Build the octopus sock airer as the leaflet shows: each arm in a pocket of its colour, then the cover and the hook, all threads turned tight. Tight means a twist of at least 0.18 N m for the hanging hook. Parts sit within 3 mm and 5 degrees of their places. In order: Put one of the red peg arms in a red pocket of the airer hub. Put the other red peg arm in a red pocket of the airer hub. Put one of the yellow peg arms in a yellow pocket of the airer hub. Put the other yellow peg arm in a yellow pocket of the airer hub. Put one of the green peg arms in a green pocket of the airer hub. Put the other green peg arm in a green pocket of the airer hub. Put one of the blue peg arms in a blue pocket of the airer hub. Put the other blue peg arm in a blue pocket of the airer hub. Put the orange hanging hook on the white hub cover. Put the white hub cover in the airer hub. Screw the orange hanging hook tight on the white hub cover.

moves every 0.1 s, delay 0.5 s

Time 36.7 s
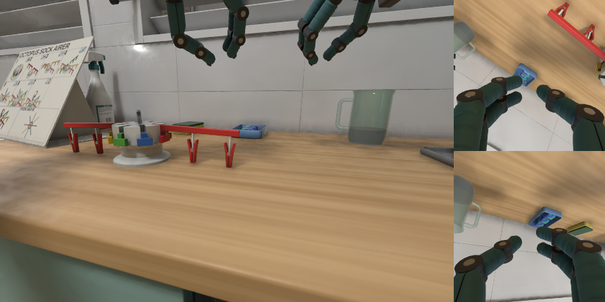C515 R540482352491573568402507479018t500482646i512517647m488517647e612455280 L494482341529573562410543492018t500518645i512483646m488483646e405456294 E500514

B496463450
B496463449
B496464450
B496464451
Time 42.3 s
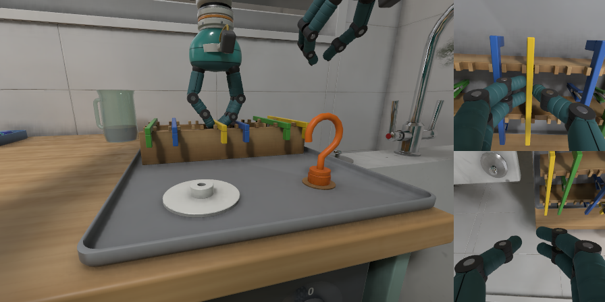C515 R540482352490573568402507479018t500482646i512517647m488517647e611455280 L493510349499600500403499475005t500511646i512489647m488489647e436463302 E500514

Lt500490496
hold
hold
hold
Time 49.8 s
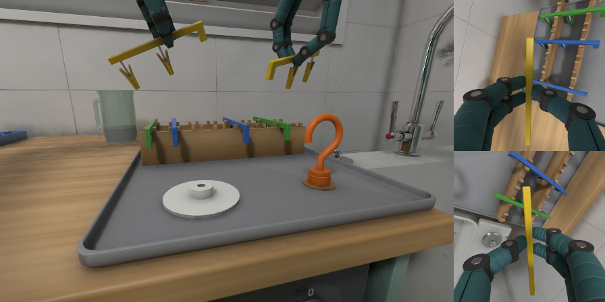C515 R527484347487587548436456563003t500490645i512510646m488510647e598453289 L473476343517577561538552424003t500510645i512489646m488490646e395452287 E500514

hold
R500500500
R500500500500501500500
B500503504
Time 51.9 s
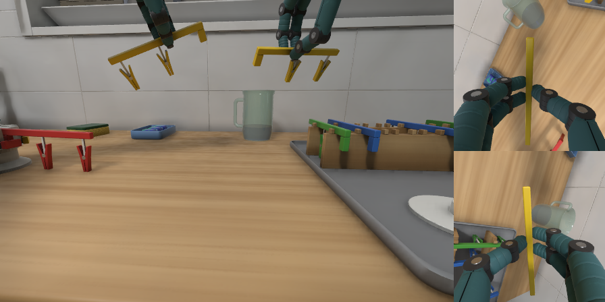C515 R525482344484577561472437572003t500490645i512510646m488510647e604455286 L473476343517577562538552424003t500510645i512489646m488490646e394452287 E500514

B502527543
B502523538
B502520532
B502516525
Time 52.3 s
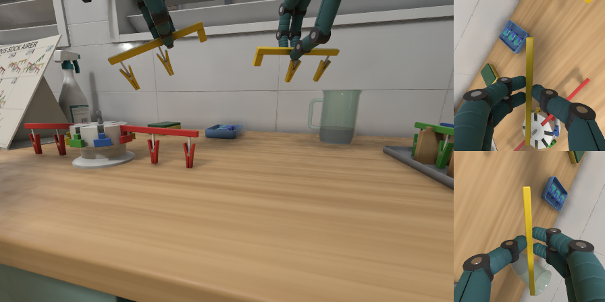C515 R525482344484577561472437572003t500490645i512510646m488510647e604455286 L473476343517577561538552424003t500510645i512489646m488490646e395452287 E500514

B501511518
B501506510
hold
hold
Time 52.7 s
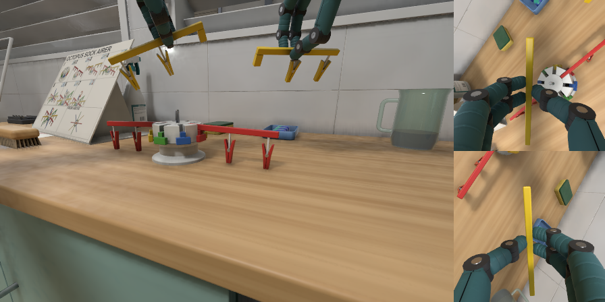C515 R525482344484577561472437572003t500490645i512510647m488510647e604455286 L473476343517577561538552424003t500510645i512489646m488490646e395452287 E500514

hold
hold
hold
L501503501494500502500
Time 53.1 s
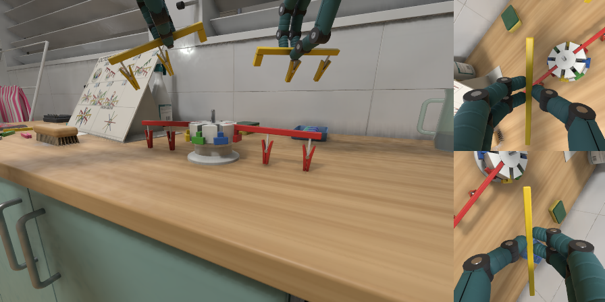C515 R525482344484577561472437572003t500490645i512510647m488510647e604455286 L473476343517577561538552424003t500510645i512489646m488490646e395452287 E500514

L502507501486500505500
L503511502477501509500
L504516502469501511500
L505524502467502511500
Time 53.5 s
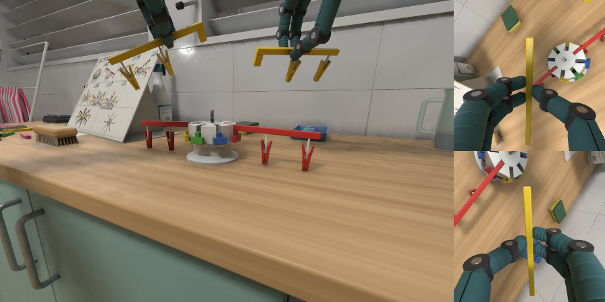C515 R525482344484577561472437572003t500490645i512510647m488510647e604455286 L473476343517577561538552424003t500510645i512489646m488490646e395452287 E500514

L504530502470502510500e542502517
L502529501480501507500e528500510
L500521500491500503500e511501504
L499512500
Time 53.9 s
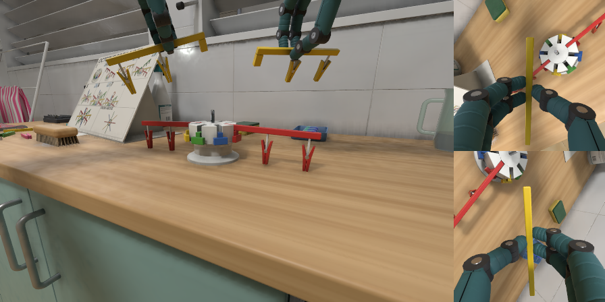C515 R525482344484577561472437572003t500490645i512510647m488510647e604455286 L474479343512589545535539415003t500510645i512489646m488490646e401451291 E500514

hold
hold
hold
hold
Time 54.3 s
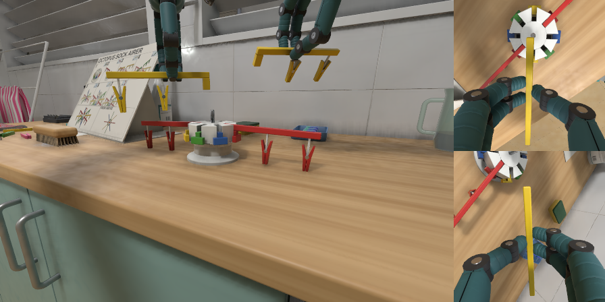C515 R525482344484577561472437572003t500490645i512510647m488510647e604455286 L475490343499600504529504404003t500510645i512489646m488490646e417451297 E500514

hold
hold
L501500500
hold
hold
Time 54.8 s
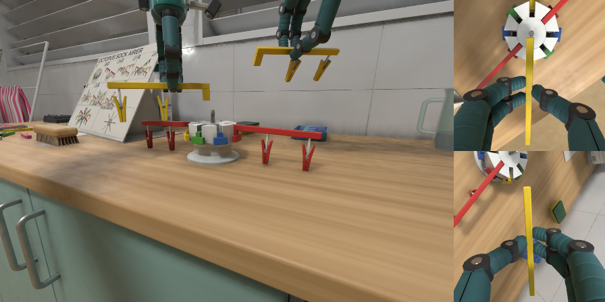C515 R525482344484577561472437572003t500490645i512510647m488510647e604455286 L475493343499600502529502404003t500510645i512489646m488490646e418452298 E500514

hold
L493507497
L487515495
L487520496499501500500
L491520497
L496517499
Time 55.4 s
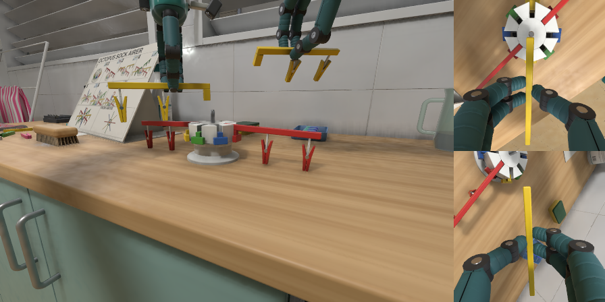C515 R525482344484577561472437572003t500490645i512510647m488510647e604455286 L475493343499600502529502404003t500510645i512489646m488490646e418452298 E500514

L500515500
L501514500
L501514500
L500514500
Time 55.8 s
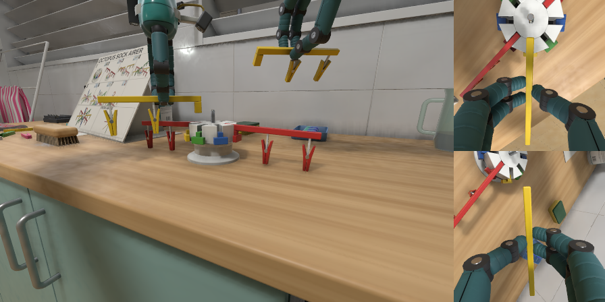C515 R525482344484577561472437572003t500490645i512510647m488510647e604455286 L471500341499600501529502404003t500510645i512489646m488490646e413455297 E500514

L500514500
L500508500
hold
hold
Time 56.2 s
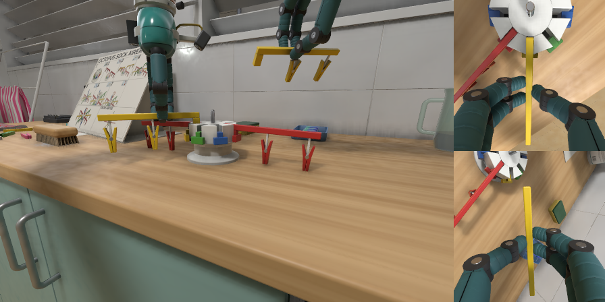C515 R525482344484577561472437572003t500490645i512510647m488510647e604455286 L471506341498600501529502404003t500510645i512489646m488490646e412459297 E500514

L500500500t500493497i500505498m500508497
Lt500498499i500502499m500503499
Lt500501500i500499500m500499500
Lt500502500i500498500m500498500
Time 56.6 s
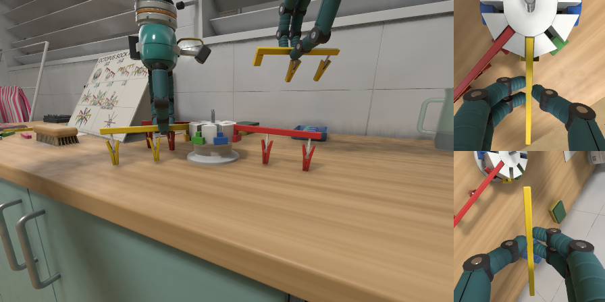C515 R525482344484577561472437572003t500490645i512510647m488510647e604455286 L471511341498600501529502404003t500510645i512489646m488490646e411461297 E500514

Lt500503500i500497500m500496500
Lt500504500i500496500m500496500
Lt500505500i500496500m500495500
hold
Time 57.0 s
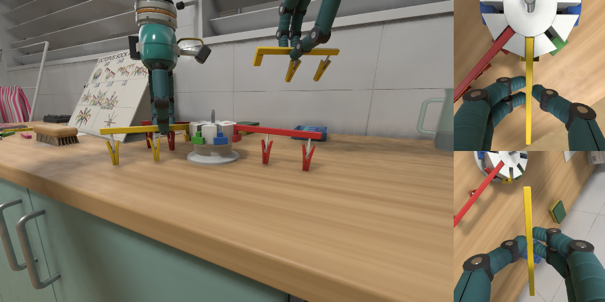C515 R525482344484577561472437572003t500490645i512510647m488510647e604455286 L471511341498600501529502404005t500511645i512489646m488490647e411461297 E500514

hold
hold
Lt500501500
hold
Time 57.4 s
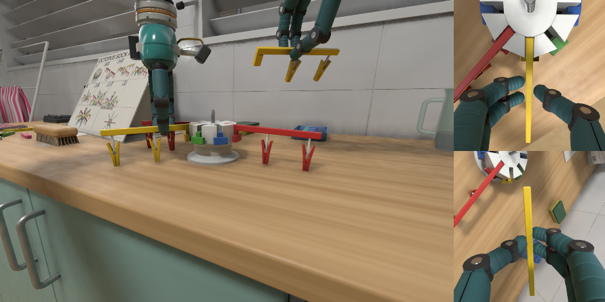C515 R525482344484577561472437572003t500490645i512510647m488510647e604455286 L471511341498600501529502404012t500515645i512485646m488486647e411461297 E500514

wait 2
L500498500
L500489500
L500477500501501500500
L498468502504510500500e499481497
R499500500499500500500 L495466503508520500500
R494501504493500498500 L493473505512529501500
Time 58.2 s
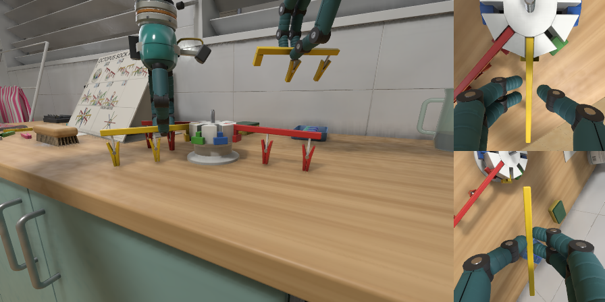C515 R525482344484577561472437572003t500490645i512510647m488510647e604455286 L471511341498600501529502404018t500518645i512483646m488483647e411461297 E500514

R487503508486500497500 L491482506515535503500
R479505512480501495500 L491489506515535504500
R475507514475501494500 L492490506514533505500
R474510514474500493500 L493490505514530507500e484495490
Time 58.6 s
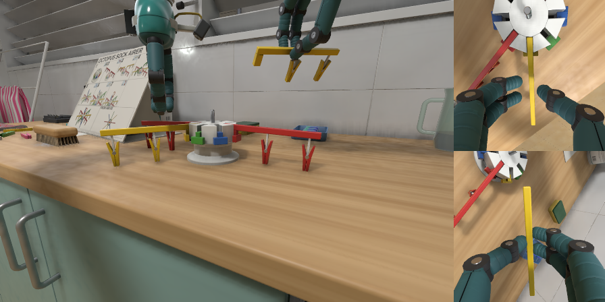C515 R525482344484577561472437572003t500490645i512510647m488510647e604455286 L470500342499600506519506402018t500518645i512483646m488483647e411457297 E500514

R476514513476500494500 L493491505513527508500e485495490
R479517513478501495500 L494492504512525508500e485497490
R484519510483501496500 L494492505514526510500e485499490
R491519506491501498500 L492489506517530513500e483496487
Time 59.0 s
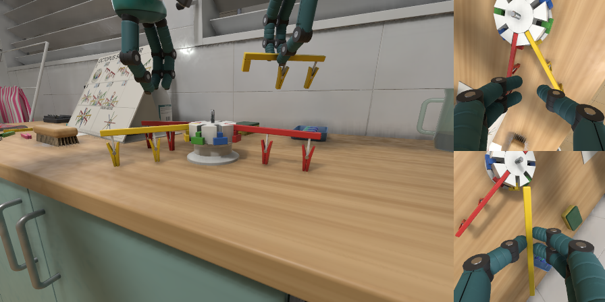C515 R519484347489590542469457585003t500490645i512510647m488510647e594453292 L467493345502596527470526408018t500518645i512483646m488483647e404453293 E500514

R498515503497501499500 L492488506518532516500
R500507501 L492488505518531518500
L493492505515525517500
L495494504512517513500
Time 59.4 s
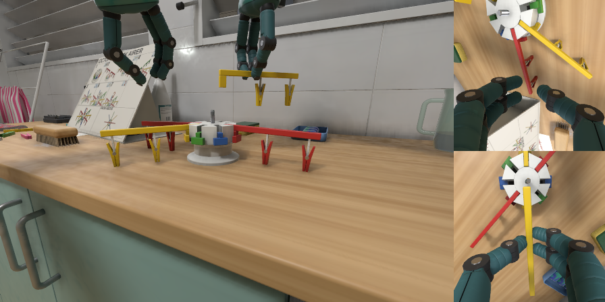C515 R509491352497600507467492594003t500490645i512510647m488510647e568452300 L464489347505590544433536435018t500518645i512483646m488483647e397452288 E500514

L497496502507510507500
L499498501503504503500
hold
hold
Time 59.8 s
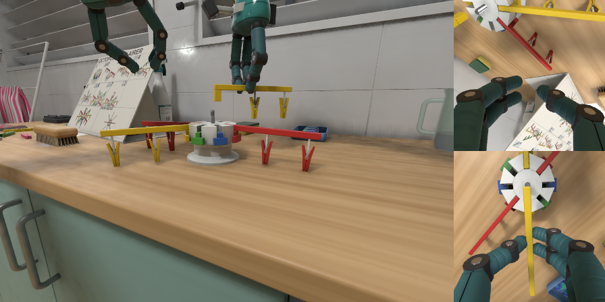C515 R508496353499600502468498595003t500490645i512510647m488510647e561455301 L460484350509577563406526481018t500518645i512483646m488483647e389451283 E500514

hold
hold
R501500500
R502500500
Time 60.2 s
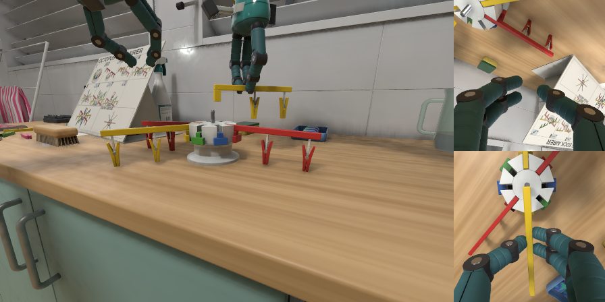C515 R508496353499600502468498595003t500490645i512510647m488510647e561455301 L459482351510572568402518495018t500518645i512483646m488483647e386451280 E500514

hold
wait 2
R507507503
R513515505499501500500
R514520505
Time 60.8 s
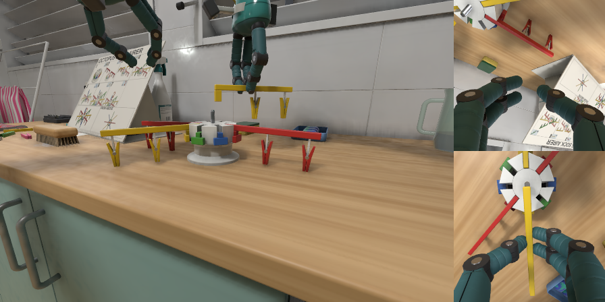C515 R508496353499600502468497595003t500490645i512510647m488510647e562455301 L459482351510572568402518495018t500518645i512483646m488483647e387451280 E500514

R509519504
R504517501
R500514499
R499514500
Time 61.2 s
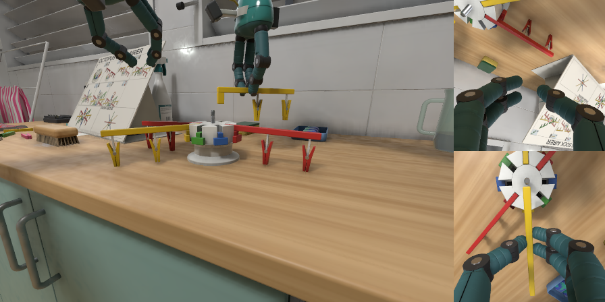C515 R510498353499600502468498595003t500490645i512510647m488510647e563456302 L459482351510572568402518495018t500518645i512483646m488483647e387451280 E500514

R499514500
R499514500
R500513500
R500508500
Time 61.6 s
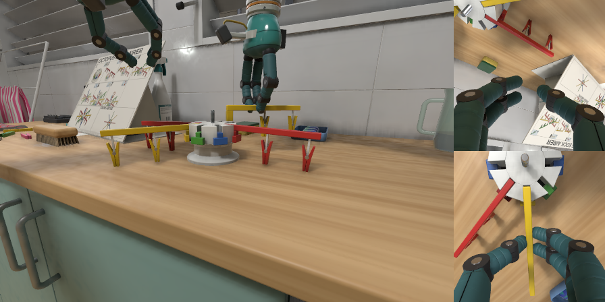C515 R513506354499600501469498595003t500490645i512510647m488510647e566460302 L459482351510572568402518495018t500518645i512483646m488483647e387451280 E500514

hold
hold
Rt500508497i500494498m500493497
Rt500503499i500498499m500498499
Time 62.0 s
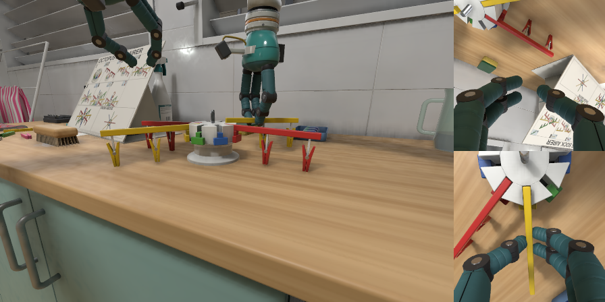C515 R513512354499600501469498595003t500490645i512510647m488510647e567464302 L459482351510572568402518495018t500518645i512483646m488483647e387451280 E500514

Rt500499500i500501500m500501500
Rt500498500i500502500m500502500
Rt500497500i500503500m500503500
Rt500496500i500504500m500504500
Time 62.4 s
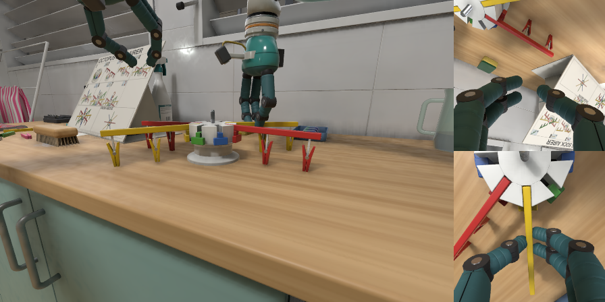C515 R513513354499600501469498595003t500490645i512510647m488510647e567465302 L459482351510572568402518495018t500518645i512483646m488483647e387451280 E500514

Rt500495500i500505500m500505500
hold
hold
hold
hold
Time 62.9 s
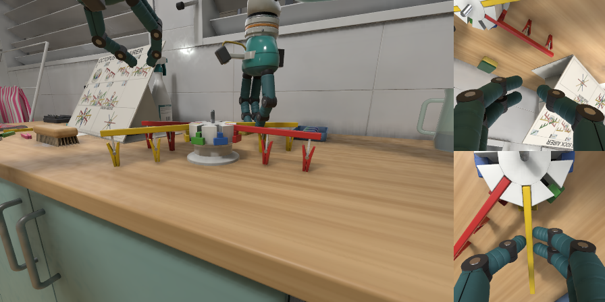C515 R513513354499600501469498595008t500487646i512512647m488512647e567465302 L459482351510572568402518495018t500518645i512483646m488483647e387451280 E500514

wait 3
R500499500 L501500499
R500489500 L510500496499501498500
R502477499501499500500 L521501493499502496500
R511467499505492499500e513480496 L536501487498502494500
R523465498509483498500e529478492 L548502483497503493500
R538471497514473496500 L555502480497504492500
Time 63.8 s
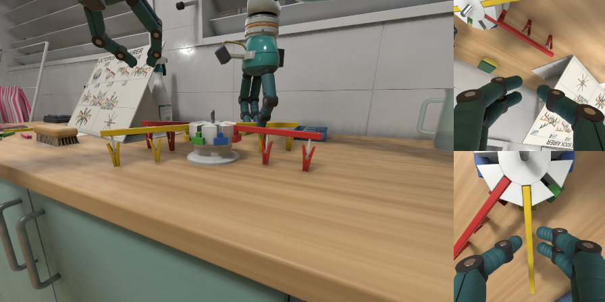C515 R513513354499600501469498595018t500482646i512517647m488517647e567465302 L459482351510572568402518495018t500518645i512483646m488483647e387451280 E500514

R548480497518466493500 L557503479497504492500
R552485497520464489500 L555502480497504492500e532502519
R551485496520464487500 L550501482497503492500e529499515
R551485496519465484500 L538501486498503493500
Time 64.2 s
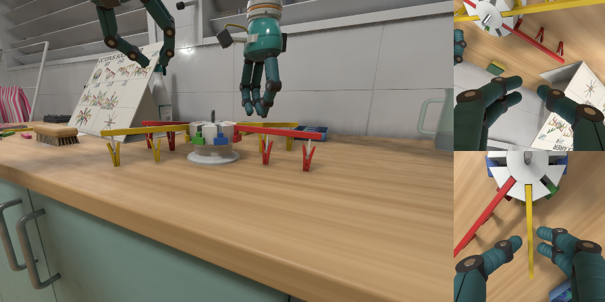C515 R515505354499600504464496593018t500482646i512517647m488517647e569460301 L468482348515573567403523496018t500518645i512483646m488483647e390451283 E500514

R550485496519467481500 L526502491499502496500
R548487497518469479500 L513502496499501498500
R545487497517472479500
R535490498513479482500
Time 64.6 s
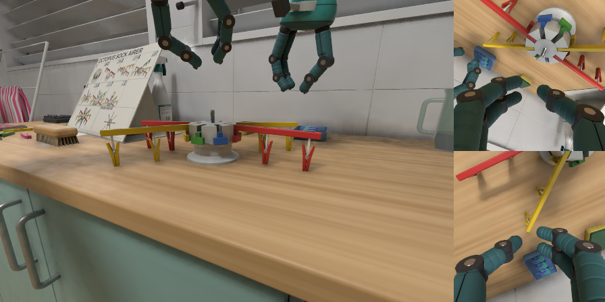C515 R534494354501596530426481564018t500482646i512517647m488517647e592455294 L492483340527573562406534501018t500518645i512483646m488483647e403452292 E500514

R523493498508487487500
R511497500504494493500
hold
hold
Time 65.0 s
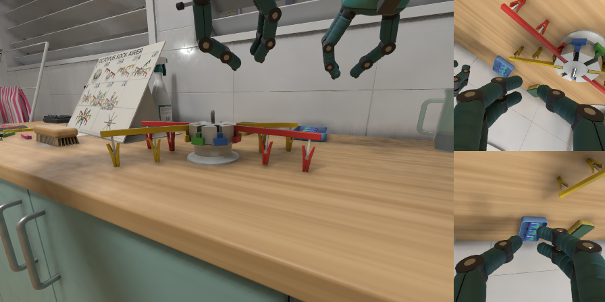C515 R556488353503582557401494515018t500482646i512517647m488517647e614454277 L505484335534573560409541502018t500518645i512483646m488483647e411453296 E500514

hold
B500499499
B499496493
B498491481
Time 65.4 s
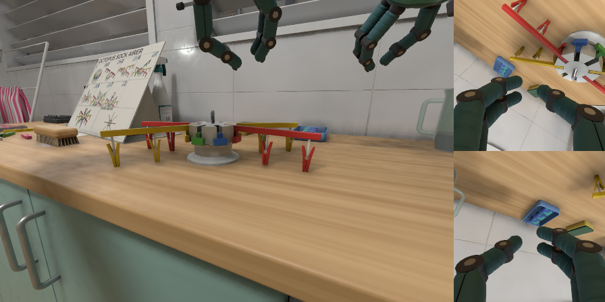C515 R567484352504572569401512493018t500482646i512517647m488517647e622453267 L505484335534573560409541502018t500518645i512483646m488483647e411453296 E500514

R502500499 B497485466
B496479454
B494474444
R501501500500499500500 B493470434
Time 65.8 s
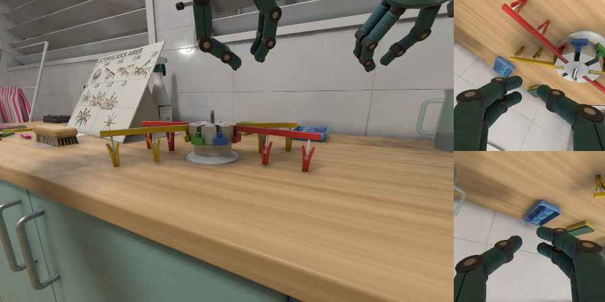C515 R566484353505572569401513493018t500482646i512517647m488517647e622453267 L505484335534573560409541502018t500518645i512483646m488483647e411453296 E500514

R501500499 B492468429
B492466425
B492466425
B492467428
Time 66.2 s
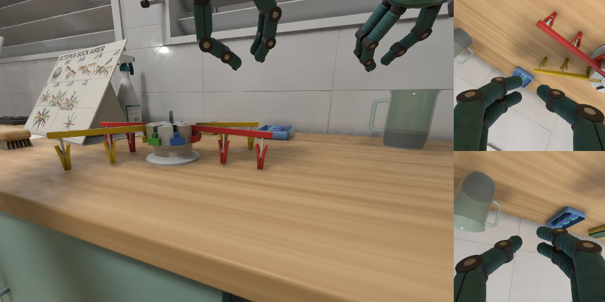C515 R567484352505572569401513494018t500482646i512517647m488517647e620453269 L505484335534573560409541502018t500518645i512483646m488483647e408453294 E500514

B493470434
B494473440
B495478451
B496483462
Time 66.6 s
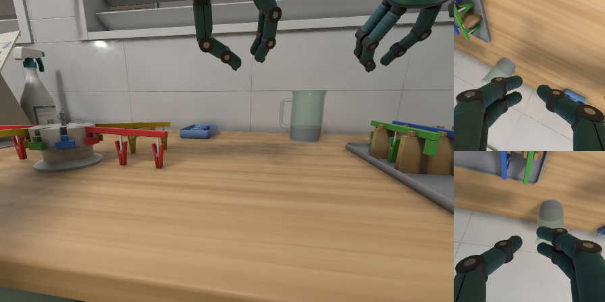C515 R567484352504572569401513493018t500482646i512517647m488517647e619453270 L505484335534573560409541502018t500518645i512483646m488483647e406453293 E500514

B497489476
B499495489
hold
hold
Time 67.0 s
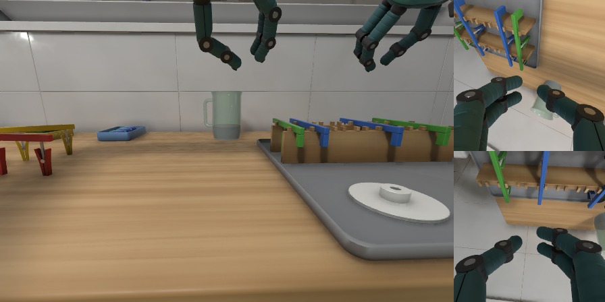C515 R567484352504572569401513493018t500482646i512517647m488517647e620453269 L505484335534573560409541502018t500518645i512483646m488483647e408453294 E500514

hold
hold
hold
hold
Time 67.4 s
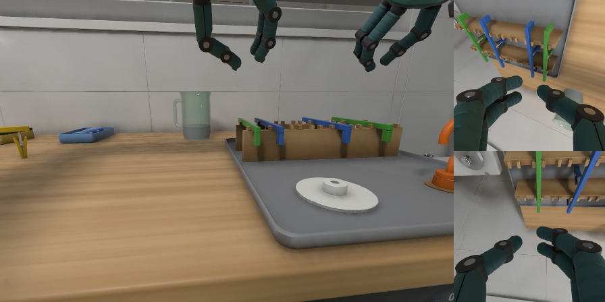C515 R567484352504572569401513493018t500482646i512517647m488517647e622453267 L505484335534573560409541502018t500518645i512483646m488483647e411453296 E500514

hold
L502503504494500504500
L504506507486500508500
L507509511479500512500
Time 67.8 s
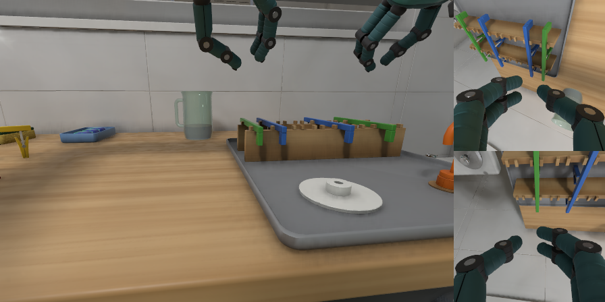C515 R567484352504572569401513493018t500482646i512517647m488517647e622453266 L505484335534573560409541502018t500518645i512483646m488483647e411453296 E500514

L507512514475499515500
L508514513474500515500
L507517512476500513500
L506519512479499512500
L505519509484499510500
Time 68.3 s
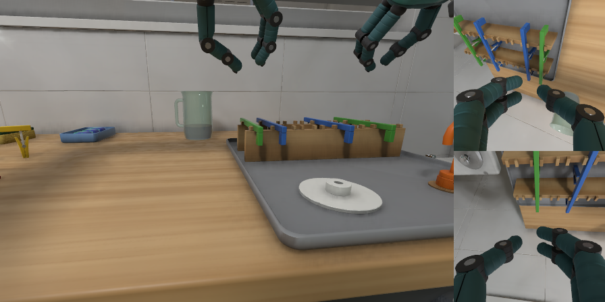C515 R567484352504572569401513493018t500482646i512517647m488517647e622453266 L505486337530580552407536498018t500518645i512483646m488483647e415452297 E500514

L503521506490500507500
L501517503495500504500
L499509502
hold
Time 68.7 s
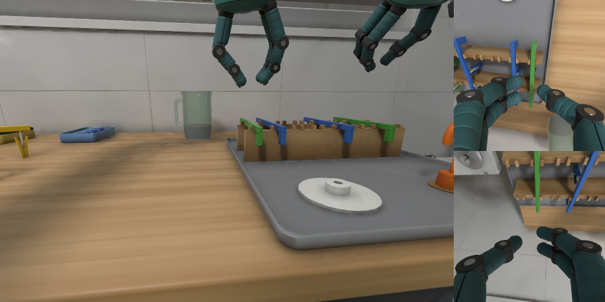C515 R567484352504572569401513493018t500482646i512517647m488517647e622453266 L508492341511598518401513489018t500518645i512483646m488483647e435451301 E500514

hold
hold
L500508506
L499517512500500499500
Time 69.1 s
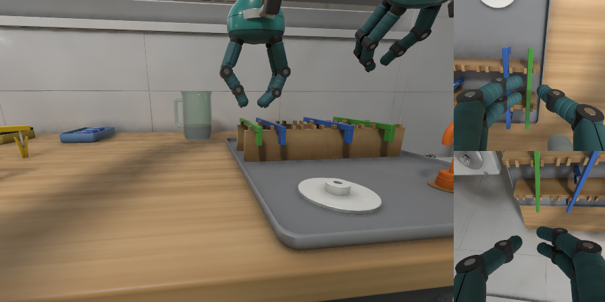C515 R567484352504572569401513493018t500482646i512517647m488517647e622453266 L509500343500600500401500488018t500518645i512483646m488483647e449455301 E500514

L499522510
L499521505
L500513501
hold
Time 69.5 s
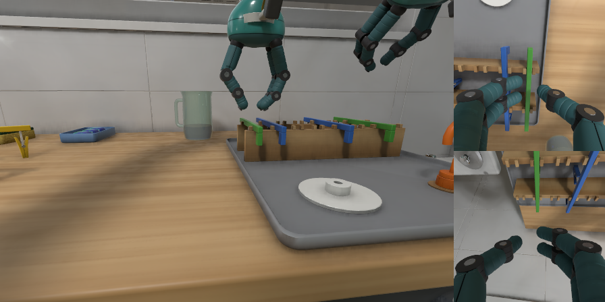C515 R567484352504572569401513493018t500482646i512517647m488517647e622453266 L509501343500600500401500488018t500518645i512483646m488483647e449455301 E500514

hold
hold
Lt500496500i500503500m500504500
Lt500495500i500504500m500505500
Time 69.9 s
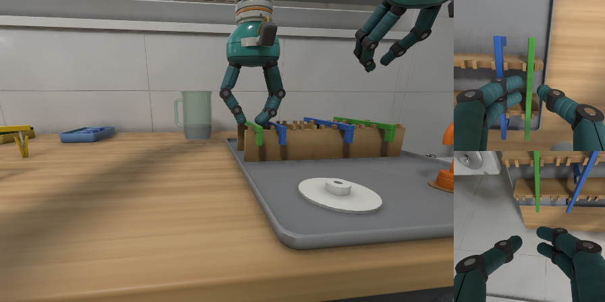C515 R567484352504572569401513493018t500482646i512517647m488517647e622453266 L509509347500600500401500488018t500518645i512483646m488483647e450460301 E500514

Lt500495500m500505500
Lt500495500i500504500m500505500
Lt500495500i500504500m500505500
Lt500495500i500504500m500505500
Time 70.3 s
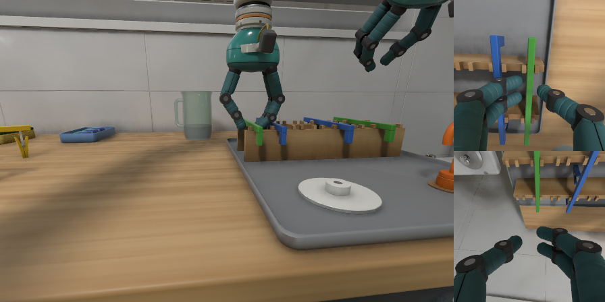C515 R567484352504572569401513493018t500482646i512517647m488517647e622453266 L509510347500600500401500488018t500518645i512483646m488483647e450461302 E500514

Lt500501500i500504501m500501500
Lt500496498i500502499m500504498
Lt500492496i500505498m500507497
Lt500487494i500506496m500509496
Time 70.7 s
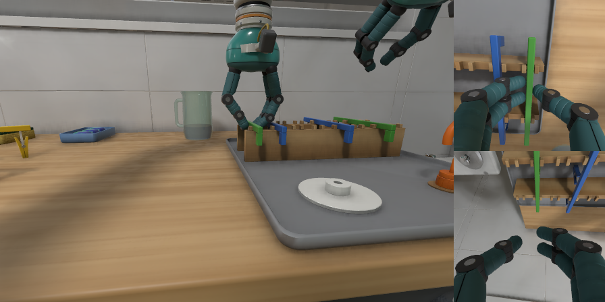C515 R567484352504572569401513493018t500482646i512517647m488517647e622453266 L509510347500600500401500488007t500512646i512488646m488489647e450461302 E500514

hold
Lt500489495i500507497m500509496
hold
Lt500490496
hold
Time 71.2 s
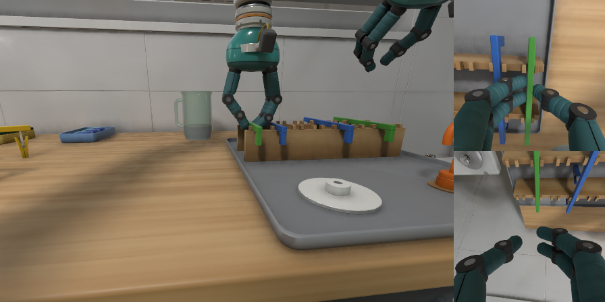C515 R567484352504572569401513493018t500482646i512517647m488517647e622453266 L509510347500600500401501488005t500511646i512490647m488490647e450461302 E500514

hold
hold
hold
L500498500
L500488500
